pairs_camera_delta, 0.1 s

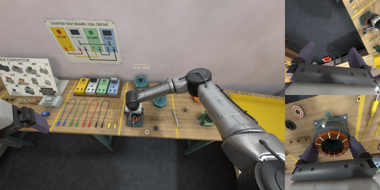R -54 125 736, 0 59 81, -100 -4 3, 90. L -288 100 259, 0 59 81, 80 -49 35, 94. Base. Camera 762, 0 -59 -81

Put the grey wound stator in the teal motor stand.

R: position x=+0 y=-1 z=+1 grip=+4 | L: position x=+0 y=-1 z=+0 | base forward=+0 left=+0 turn_left=+0.0
